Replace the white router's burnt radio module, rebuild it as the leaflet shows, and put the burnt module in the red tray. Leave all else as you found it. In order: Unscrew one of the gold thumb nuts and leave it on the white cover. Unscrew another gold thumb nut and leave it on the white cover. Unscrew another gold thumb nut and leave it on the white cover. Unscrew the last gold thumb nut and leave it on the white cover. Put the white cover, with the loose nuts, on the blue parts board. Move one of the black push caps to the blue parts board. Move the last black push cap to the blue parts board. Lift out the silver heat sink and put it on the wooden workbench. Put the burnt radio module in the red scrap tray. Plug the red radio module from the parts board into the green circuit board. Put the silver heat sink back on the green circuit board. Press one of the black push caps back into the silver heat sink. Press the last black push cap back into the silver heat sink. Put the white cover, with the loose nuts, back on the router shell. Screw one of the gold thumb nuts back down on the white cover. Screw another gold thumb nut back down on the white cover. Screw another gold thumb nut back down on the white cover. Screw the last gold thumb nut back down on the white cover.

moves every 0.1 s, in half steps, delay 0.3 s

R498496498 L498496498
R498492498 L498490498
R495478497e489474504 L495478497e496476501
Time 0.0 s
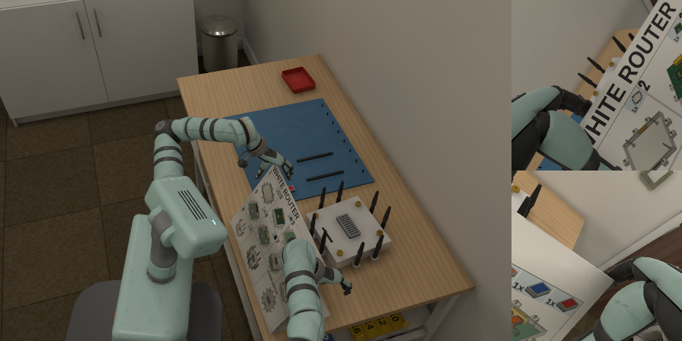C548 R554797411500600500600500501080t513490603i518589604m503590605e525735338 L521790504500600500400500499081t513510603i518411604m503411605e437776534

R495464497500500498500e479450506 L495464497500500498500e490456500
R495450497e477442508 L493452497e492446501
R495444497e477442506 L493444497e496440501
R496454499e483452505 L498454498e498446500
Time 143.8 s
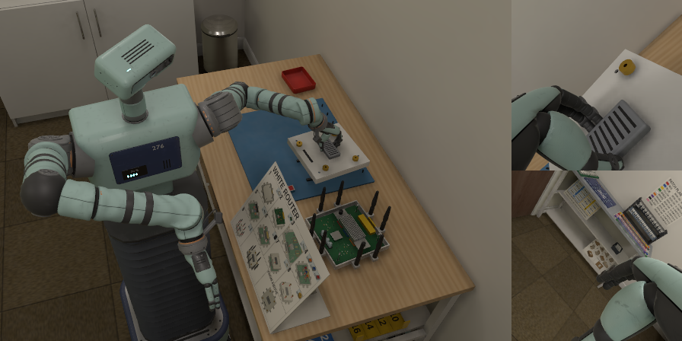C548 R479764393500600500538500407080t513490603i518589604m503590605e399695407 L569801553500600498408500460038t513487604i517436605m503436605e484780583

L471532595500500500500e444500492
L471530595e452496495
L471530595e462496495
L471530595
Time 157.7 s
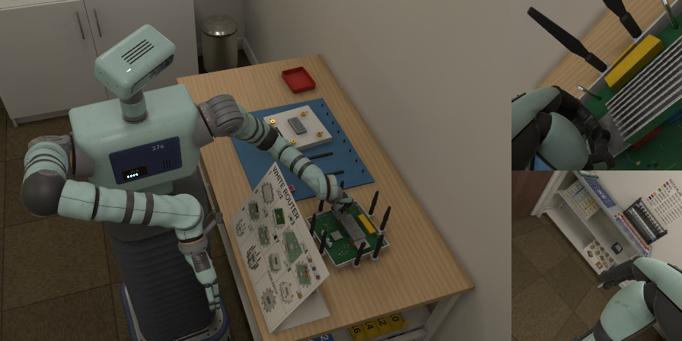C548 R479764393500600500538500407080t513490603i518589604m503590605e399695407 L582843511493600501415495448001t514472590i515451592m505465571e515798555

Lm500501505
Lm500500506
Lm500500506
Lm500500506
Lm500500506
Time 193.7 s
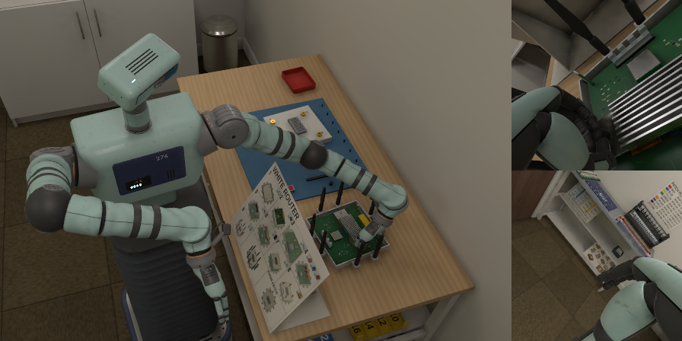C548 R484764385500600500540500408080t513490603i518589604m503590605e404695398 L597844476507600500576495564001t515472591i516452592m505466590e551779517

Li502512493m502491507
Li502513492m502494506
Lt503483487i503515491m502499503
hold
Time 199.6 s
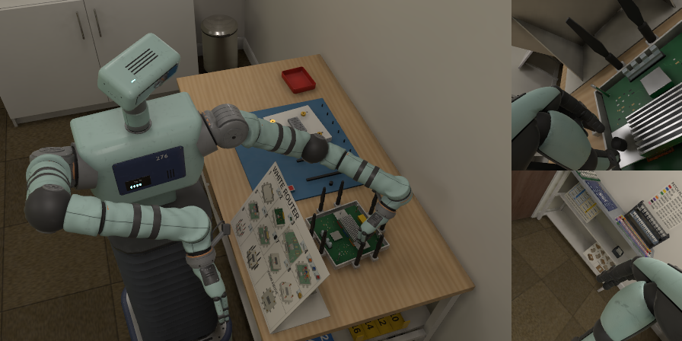C548 R484764385500600500540500408080t513490603i518589604m503590605e404695398 L597836477503600496577500564013t513479604i513445605m505463561e551776521

L496500501500500500500
hold
hold
L498496500t500498500i500503500
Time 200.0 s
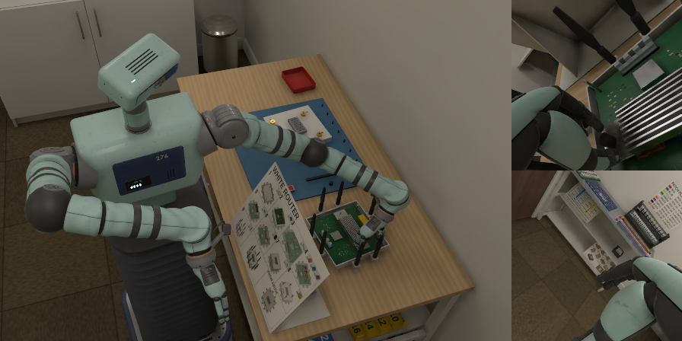C548 R484764385500600500540500408080t513490603i518589604m503590605e404695398 L597840477503600496576500564015t513480604i513442605m505463562e551778519

Lt500495500i500505500
Li500505500
Lt500496500i500505500
Lt500497500i501505500
Lt500497500i501506500
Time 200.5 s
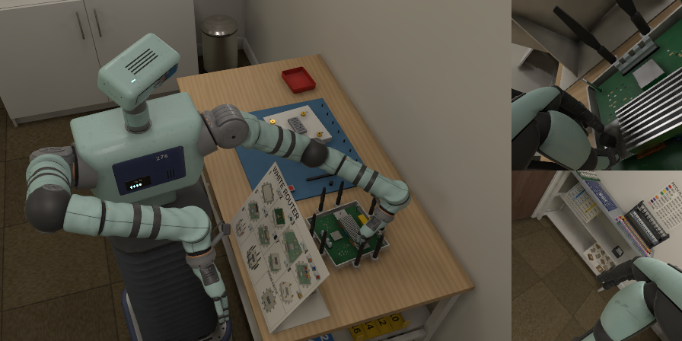C548 R484764385500600500540500408080t513490603i518589604m503590605e404695398 L597840477503600496576500564011t513477604i513445605m505463562e551778518

Lt500496500i501506500
Lt500498500i500501499
Lt500496499i500506498
Lt501491497i502511496m500500498
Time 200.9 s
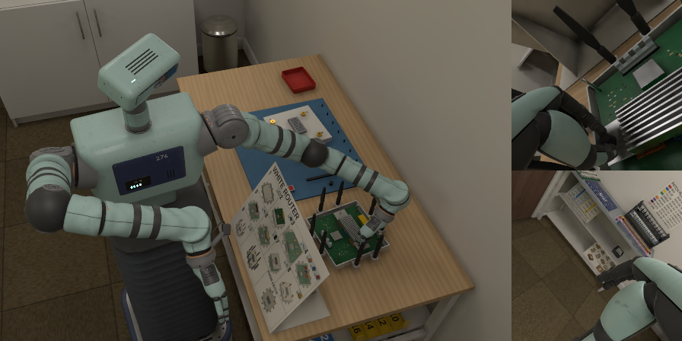C548 R484764385500600500540500408080t513490603i518589604m503590605e404695398 L597840477503600496576500564005t513474604i514450606m505463562e551778518

Lt501487496i502514495m500500497
hold
Lt501487496i502514495m500500497
hold
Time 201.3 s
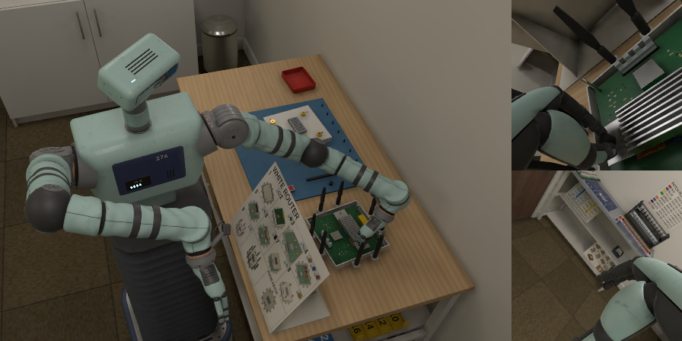C548 R484764385500600500540500408080t513490603i518589604m503590605e404695398 L597840477503600496576500564003t513473604i514451605m505463561e551778518

Lm500500497
hold
L496488501
L496482501m500500498
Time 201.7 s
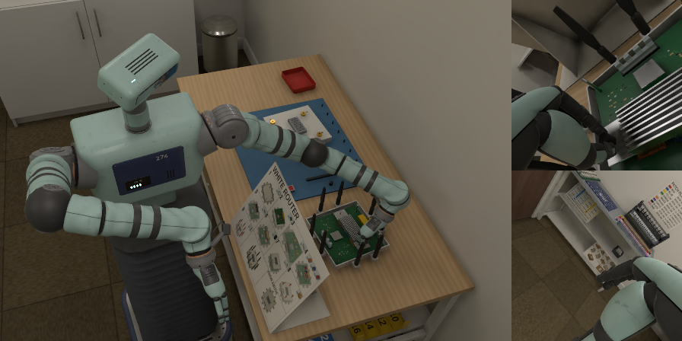C548 R484764385500600500540500408080t513490603i518589604m503590605e404695398 L597840477503600496576500564002t513473604i513452605m505463558e551778518

L496480503
L496480501
L496486501m500500498
hold
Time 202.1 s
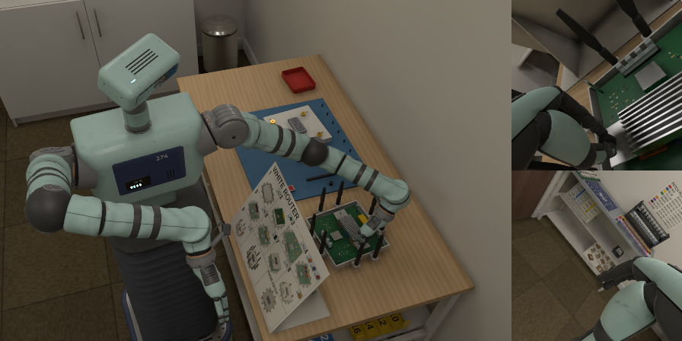C548 R484764385500600500540500408080t513490603i518589604m503590605e404695398 L597838477503600496576500564003t513473604i513452605m505463556e551777520

hold
L498480500
L498464502500498500500
L498448509500494500500
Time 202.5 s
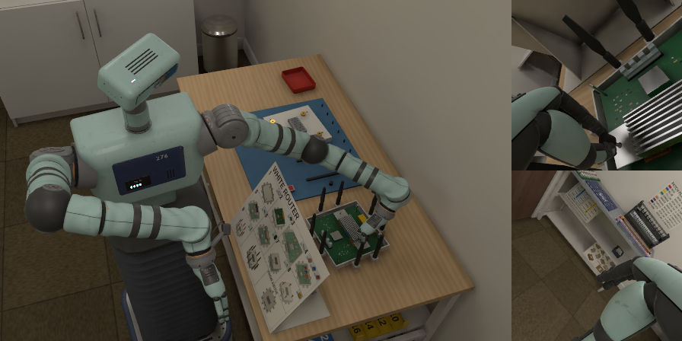C548 R484764385500600500540500408080t513490603i518589604m503590605e404695398 L597836477503600496576500564003t513473604i513452605m505463554e551777521

L497442515500486500500
L496458523500476500500
L496482531498468502500
L498492535498464502500
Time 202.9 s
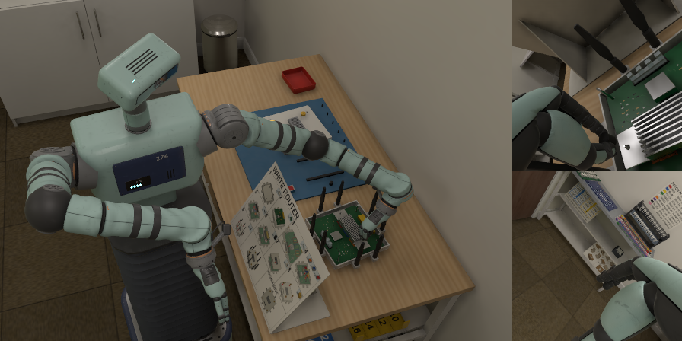C548 R484764385500600500540500408080t513490603i518589604m503590605e404695398 L597828478503600497574500567003t513473604i513452605m505463553e552772528

L498494535500464502500
L498494535500464500500
L496492535498462500500
L496492535498462500500
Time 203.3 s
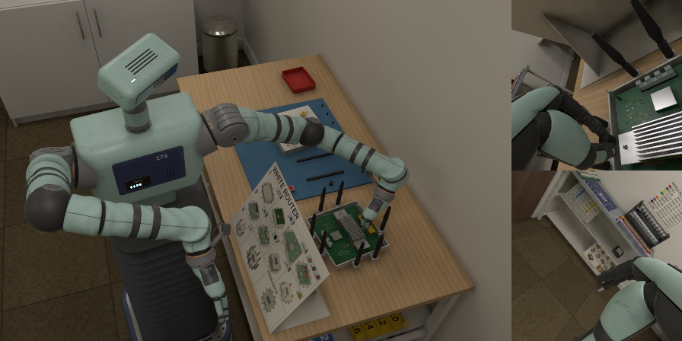C548 R484764385500600500540500408080t513490603i518589604m503590605e404695398 L597824484503600497556500583003t513473604i513452605m505463553e548771539

L496492535500464500500
L498494535500464502500
L498494535500464500500
L498494535500464500500
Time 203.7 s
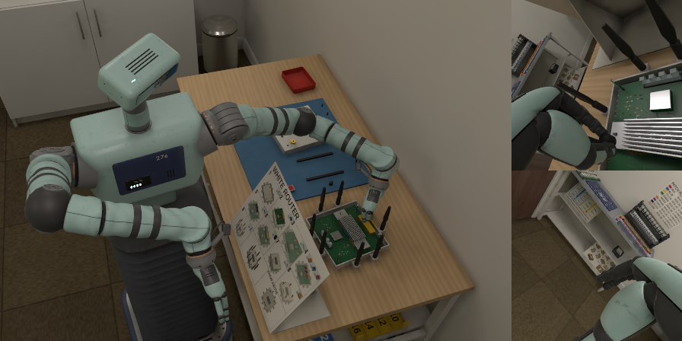C548 R484764385500600500540500408080t513490603i518589604m503590605e404695398 L597823492504600498530501595003t513473604i513452605m505463553e541771550

L496494535498464500500
L496494535498464500500
L496494535500464500500
L498494535500462500500
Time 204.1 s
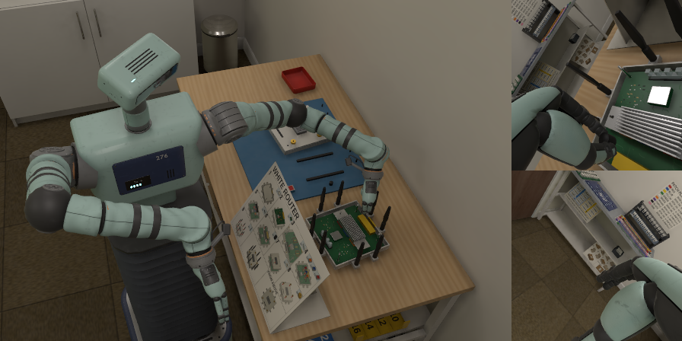C548 R484764385500600500540500408080t513490603i518589604m503590605e404695398 L597823499504600499502501600003t513473604i513452605m505463553e535770559

L498496535500462500500
L498496535500464500500
L498496535500464500500
L496498535500464500500
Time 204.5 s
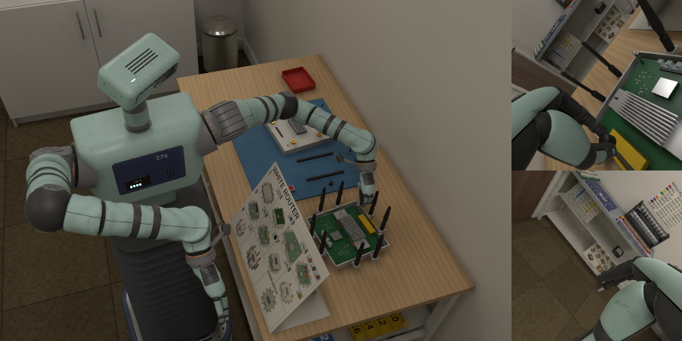C548 R484764385500600500540500408080t513490603i518589604m503590605e404695398 L597822507504600500474501596003t513473604i513452605m505463553e528768566

L496498533498464500500
L498498533498464500500
L498500535500464500500
L496502535500462498500
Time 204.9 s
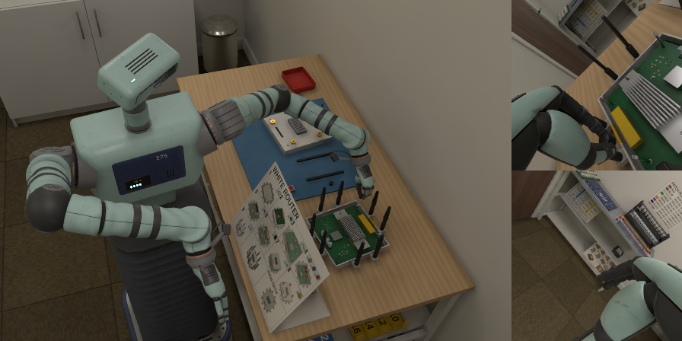C548 R484764385500600500540500408080t513490603i518589604m503590605e404695398 L597822515503600500448502585003t513473604i513452605m505463553e522766571

L496502535500462498500e476502513
L498500535500464500500e477508508
L498502535500464500500t502486495i502512495m500499499
L498504535500464500500
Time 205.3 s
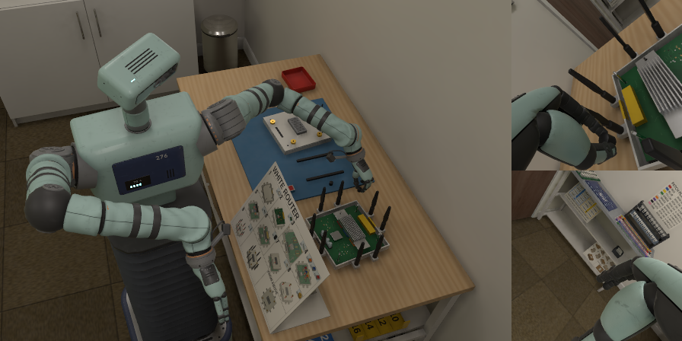C548 R484764385500600500540500408080t513490603i518589604m503590605e404695398 L597823522504600500426502567002t513473604i513452605m505463553e517765575

L498504533500464500500
L496504533500462500500
L496504533500462500500
L498506533500464500500
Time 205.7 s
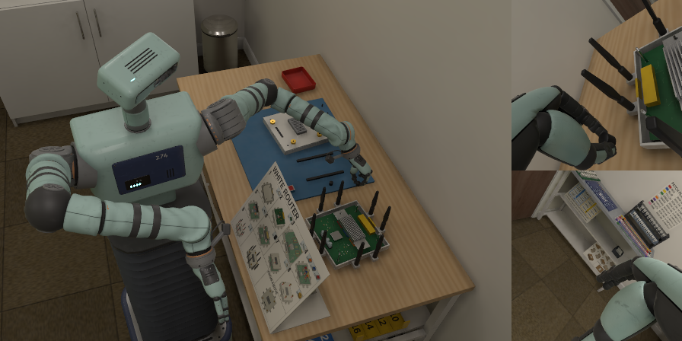C548 R484764385500600500540500408080t513490603i518589604m503590605e404695398 L597824530503600501411502545003t513472604i513452605m505462553e512767576

L498506533500464498500
L498504535502462498500
L498504535502462500500
L498506535500464500500
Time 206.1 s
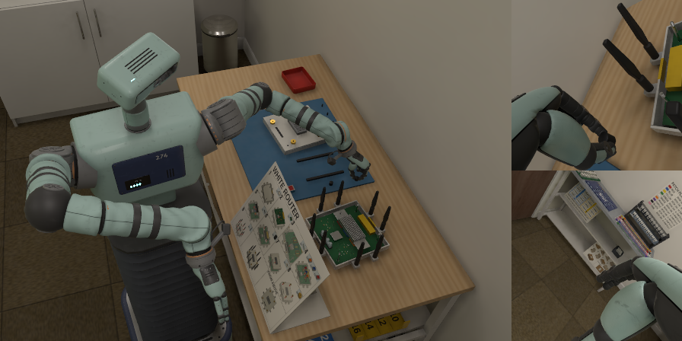C548 R484764385500600500540500408080t513490603i518589604m503590605e404695398 L597826537503600501402503518002t513472604i513452605m505462553e508772575

L498506533500464500500
L498504533502464500500
L498506533502464500500
L498516531500466498500
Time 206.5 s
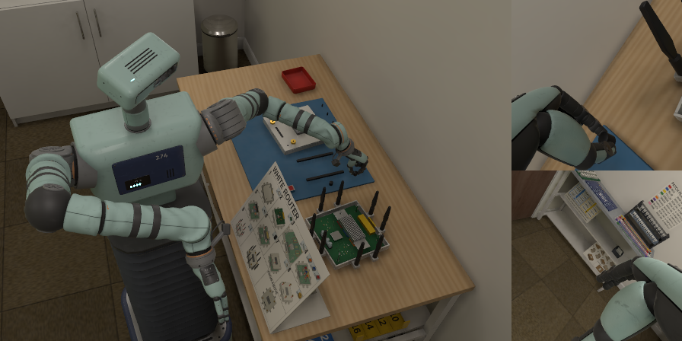C548 R484764385500600500540500408080t513490603i518589604m503590605e404695398 L597828545503600502401503489002t513472604i513452605m505462553e506777573

L497530527500470498500
L497552515502482500500
L497568505
L498558500
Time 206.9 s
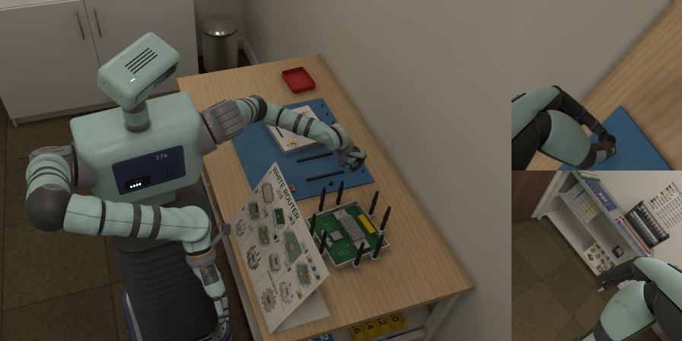C548 R484764385500600500540500408080t513490603i518589604m503590605e404695398 L597831552503600502407503463002t513472604i513452605m505462553e505783570

L498540500
L498518500
hold
hold
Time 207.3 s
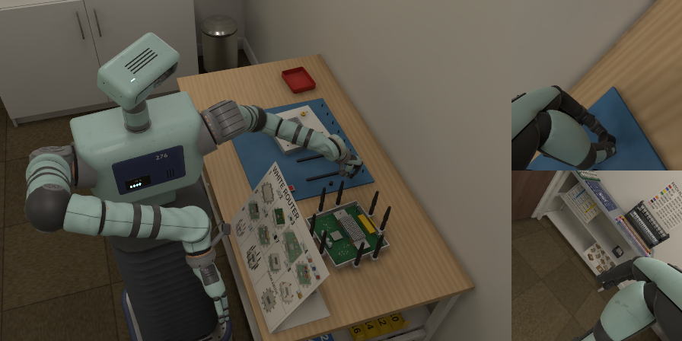C548 R484764385500600500540500408080t513490603i518589604m503590605e404695398 L598844553502600503409503459002t513472604i513452605m505462553e505788565

L498498500
Lt501490497i501510497
Lt500497499i500503499
Lt500501500i500499500
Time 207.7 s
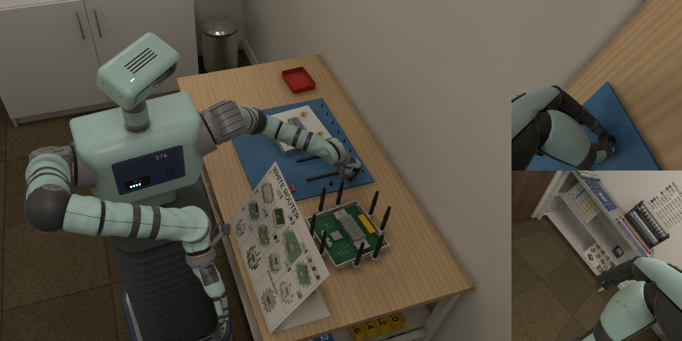C548 R484764385500600500540500408080t513490603i518589604m503590605e404695398 L597846553503600503409504459002t513472604i513452605m505462553e505789565

Lt500501500i500499500
Lt500502500i500498500
Lt500503500i500498500
Lt500506500i499493499m500500501
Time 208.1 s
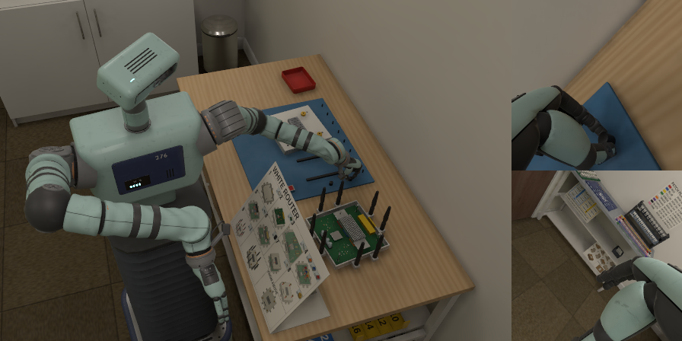C548 R484764385500600500540500408080t513490603i518589604m503590605e404695398 L597846553503600503409504459005t513473604i513450606m505462553e505789565

Lt500509500i499491499m500500502
Lt500509501m500501506
Lt500508501i500497501m500503505
Lt500507501i500500501m500501506
Lm500500504
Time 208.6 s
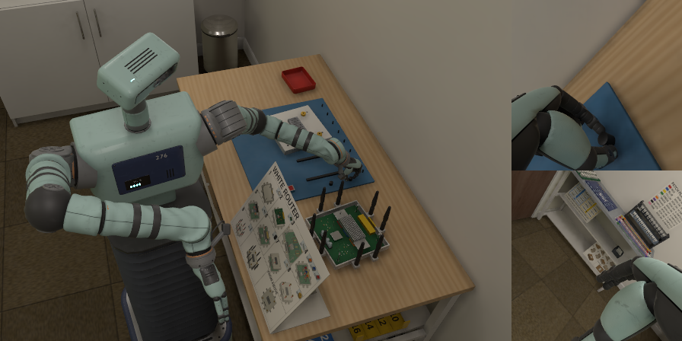C548 R484764385500600500540500408080t513490603i518589604m503590605e404695398 L597846553503600503409504459013t513478604i512443605m505462554e505789565

hold
Lm500500502
hold
L498496500t500502501m500500501
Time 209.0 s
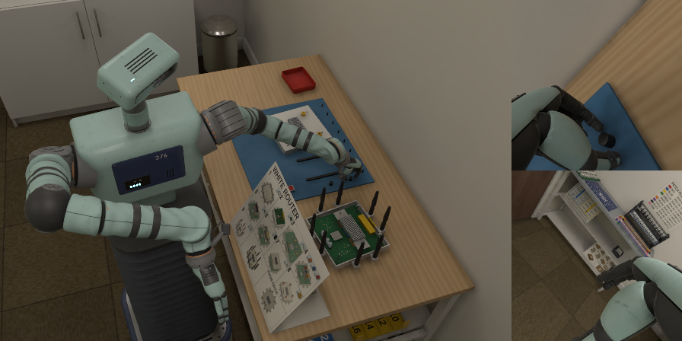C548 R484764385500600500540500408080t513490603i518589604m503590605e404695398 L597846553502600503409504459018t513483604i512441606m506464561e505789565

L498486500
L498476500t501500500
L496470501t500496500
L496470501t500495500
L498480500t500496500
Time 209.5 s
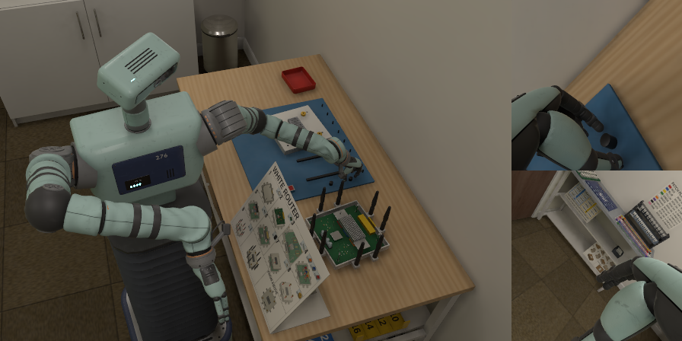C548 R484764385500600500540500408080t513490603i518589604m503590605e404695398 L598844553503600503409504459020t513485605i512442606m506464562e505788566

hold
L498496500
hold
hold
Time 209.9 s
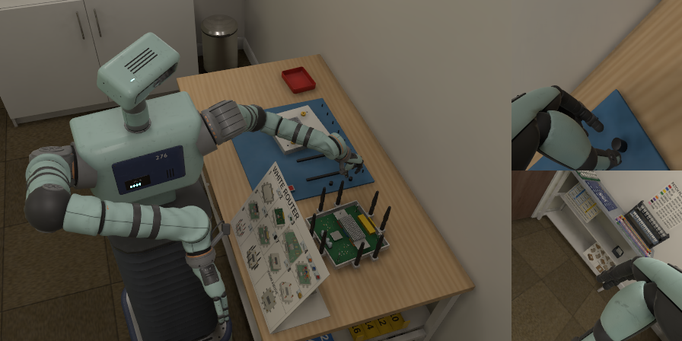C548 R484764385500600500540500408080t513490603i518589604m503590605e404695398 L597840553503600503409504459016t513481605i512442606m506464562e505787567

Lt500502500i500496501m499500504
Lt500512501i500486501m499495519
Lt500522500i503477500m498476537
Lt500526498i503477498m496456537
Lt500520497i505482497m499452523
Lm501471507
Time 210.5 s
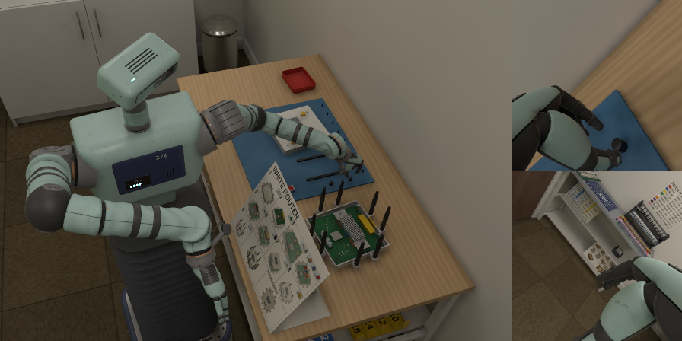C548 R484764385500600500540500408080t513490603i518589604m503590605e404695398 L597840553503600503409504459027t513487606i512433607m505463574e505787567

Li502496499m502484500
hold
hold
Lm500499500
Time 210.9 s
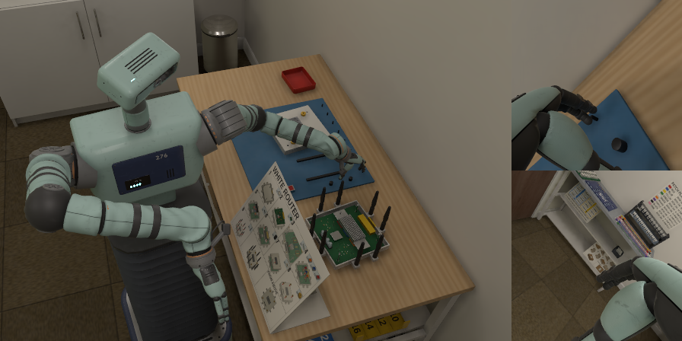C548 R484764385500600500540500408080t513490603i518589604m503590605e404695398 L597840553503600503409504459081t513510603i518411604m503414606e505787567

hold
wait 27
L498482500t500494501i500504501m500502500
L495464497t500488501i500511501m500507500
L485442483t500491501i500514501m500512500
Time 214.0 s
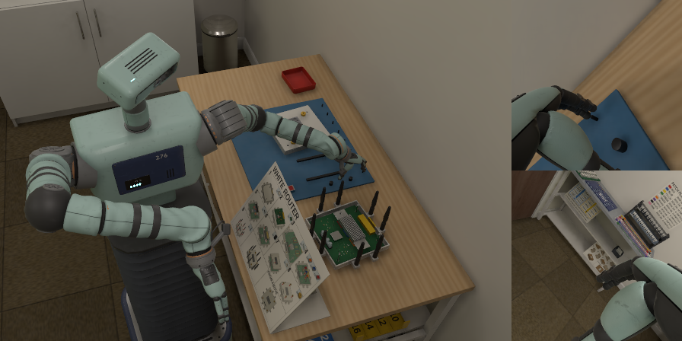C548 R484764385500600500540500408080t513490603i518589604m503590605e404695398 L597840553503600503409504459081t513511603i518411604m504410605e505787567

L473428464498500500500t500493500i500506500m500512500
L461430446t500494500i500505500m500505500
L455436433498500502500m500504500
L453442425t500492501i500506501
